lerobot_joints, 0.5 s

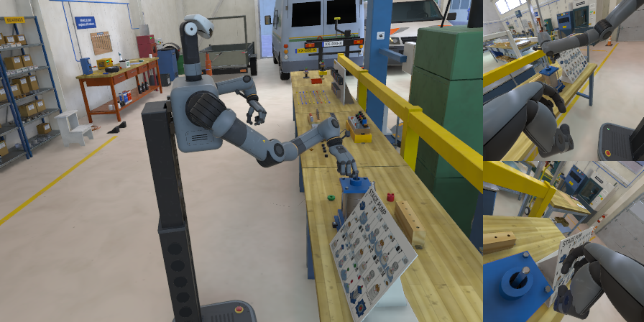R joints 46 0 -36 56 -8 -111 115, 629 -108 277, 1 -6 -100, 16 -98 7, 10, tips 17 28 107, 26 65 109, 6 44 75, -13 40 67. L joints -33 68 33 119 118 -84 -33, 331 380 393, -33 -28 -90, -64 77 0, 10, tips 18 -28 108, 26 -65 109, 6 -44 74, -13 -40 67. Torso joints 914. Base. Camera 45 -1383 933, 11 92 -38, 99 -15 -7
{"right_j1.pos": 46.0, "right_j2.pos": 0.1, "right_j3.pos": -36.2, "right_j4.pos": 56.0, "right_j5.pos": -7.7, "right_j6.pos": -111.1, "right_j7.pos": 115.3, "right_grip.pos": 11, "right_thumb_x.pos": 17.2, "right_thumb_y.pos": 27.6, "right_thumb_z.pos": 107.3, "right_index_x.pos": 25.6, "right_index_y.pos": 65.0, "right_index_z.pos": 109.2, "right_middle_x.pos": 5.6, "right_middle_y.pos": 43.7, "right_middle_z.pos": 74.6, "right_ring_x.pos": -13.1, "right_ring_y.pos": 40.1, "right_ring_z.pos": 66.7, "left_j1.pos": -32.8, "left_j2.pos": 68.3, "left_j3.pos": 33.2, "left_j4.pos": 119.1, "left_j5.pos": 117.9, "left_j6.pos": -83.9, "left_j7.pos": -33.2, "left_grip.pos": 11, "left_thumb_x.pos": 17.7, "left_thumb_y.pos": -27.6, "left_thumb_z.pos": 108.0, "left_index_x.pos": 25.6, "left_index_y.pos": -64.9, "left_index_z.pos": 109.0, "left_middle_x.pos": 5.6, "left_middle_y.pos": -43.6, "left_middle_z.pos": 74.4, "left_ring_x.pos": -13.1, "left_ring_y.pos": -40.5, "left_ring_z.pos": 66.5, "t1.pos": 913.6, "forward.pos": 0.0, "left.pos": 0.0, "turn_left.pos": 0.0}

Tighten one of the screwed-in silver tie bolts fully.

{"right_j1.pos": 45.5, "right_j2.pos": 2.7, "right_j3.pos": -38.6, "right_j4.pos": 59.7, "right_j5.pos": -6.5, "right_j6.pos": -110.4, "right_j7.pos": 112.0, "right_grip.pos": 11, "right_thumb_x.pos": 17.4, "right_thumb_y.pos": 27.8, "right_thumb_z.pos": 107.2, "right_index_x.pos": 25.3, "right_index_y.pos": 64.9, "right_index_z.pos": 109.2, "right_middle_x.pos": 5.6, "right_middle_y.pos": 43.8, "right_middle_z.pos": 74.1, "right_ring_x.pos": -13.1, "right_ring_y.pos": 40.1, "right_ring_z.pos": 66.8, "left_j1.pos": -32.9, "left_j2.pos": 68.3, "left_j3.pos": 33.4, "left_j4.pos": 119.2, "left_j5.pos": 118.1, "left_j6.pos": -84.0, "left_j7.pos": -33.0, "left_grip.pos": 11, "left_thumb_x.pos": 18.0, "left_thumb_y.pos": -27.5, "left_thumb_z.pos": 108.0, "left_index_x.pos": 26.1, "left_index_y.pos": -65.0, "left_index_z.pos": 109.0, "left_middle_x.pos": 5.6, "left_middle_y.pos": -43.7, "left_middle_z.pos": 74.4, "left_ring_x.pos": -13.2, "left_ring_y.pos": -40.4, "left_ring_z.pos": 66.1, "t1.pos": 911.9, "forward.pos": 0.0, "left.pos": 0.0, "turn_left.pos": 0.0}
